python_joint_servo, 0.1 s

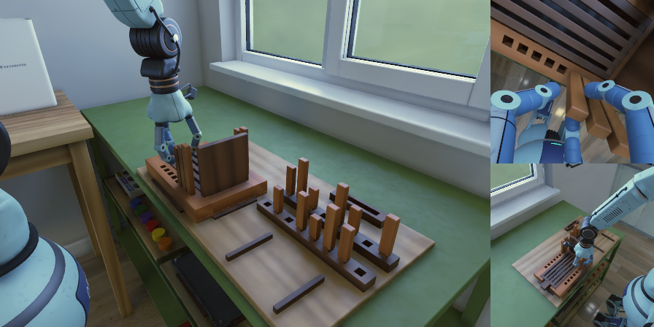R joints -21 10 130 -8 31 118, 327 125 138, 4 0 -100, -1 -100 0, 32, tips 0 -24 147, 21 12 146, -21 12 147. Torso joints 269. Base. Camera 72 -510 466, 51 72 -47, 81 -58 -2
arm.servo_j([-0.363, 0.168, 2.270, -0.133, 0.534, 2.054])
arm.gripper.move(0.032)
arm.move_thumb(0.000, -0.024, 0.147)
arm.move_index(0.021, 0.012, 0.146)
arm.move_middle(-0.021, 0.012, 0.147)
torso.move(0.269)
base.move(0.000, 0.000, 0.000)

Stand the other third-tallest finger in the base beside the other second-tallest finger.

arm.servo_j([-0.362, 0.096, 2.239, -0.112, 0.639, 2.029])
arm.move_middle(-0.020, 0.013, 0.146)
